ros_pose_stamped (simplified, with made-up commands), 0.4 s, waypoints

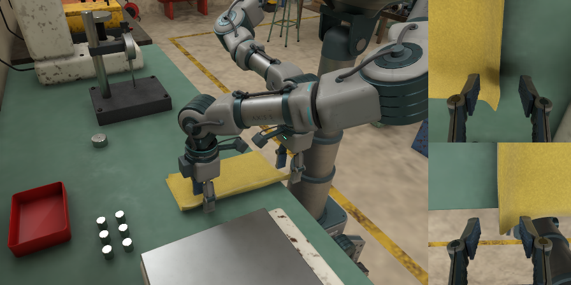R 289 205 38, 0 0 -100, 2 -100 0, 49. L 517 204 37, 1 -1 -100, -2 100 -1, 49. Base. Camera 688 670 560, -32 -74 -60, -92 40 -1
right_pose: {position: {x: 0.2894, y: 0.2048, z: 0.0383}, orientation: {x: -1.000, y: -0.009, z: 0.000, w: 0.000}}
right_gripper: {position: 0.0492}
left_pose: {position: {x: 0.5171, y: 0.2043, z: 0.0370}, orientation: {x: -0.011, y: 1.000, z: -0.004, w: 0.003}}
left_gripper: {position: 0.0495}
base: {forward: 0.0000, left: 0.0000, turn_left: 0.000}

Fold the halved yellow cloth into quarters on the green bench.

right_pose: {position: {x: 0.2942, y: 0.1846, z: 0.0777}, orientation: {x: -1.000, y: -0.007, z: 0.000, w: 0.004}}
right_gripper: {position: 0.0531}
left_pose: {position: {x: 0.5266, y: 0.1842, z: 0.0766}, orientation: {x: -0.012, y: 1.000, z: -0.006, w: 0.001}}
left_gripper: {position: 0.0534}
